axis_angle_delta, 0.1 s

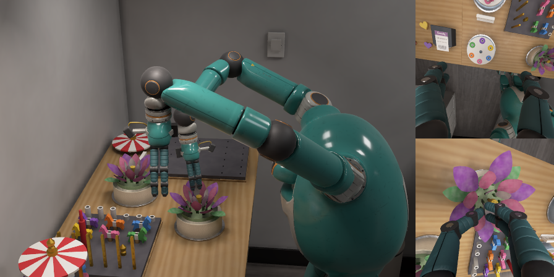R 434 -63 147, -13 20 -97, -14 96 22, 0, tips 0 -9 146, 12 7 147, -12 9 147. L 489 374 440, 0 1 -100, 0 -100 -1, 126, tips 0 75 145, 12 -74 147, -12 -74 147. Base. Camera 344 1600 1148, 2 -89 -45, -100 -2 -2

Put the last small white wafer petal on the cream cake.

right position: 0.1 0.0 -0.4; rotation: -0.65 0.76 -0.02 0.1; gripper: 0.1; thumb: 0.0 0.5 -0.2; index: 0.0 -0.4 -0.1; middle: 0.0 -0.3 -0.2
left position: 0.0 0.0 0.0
base: 0.0 0.0 0.0
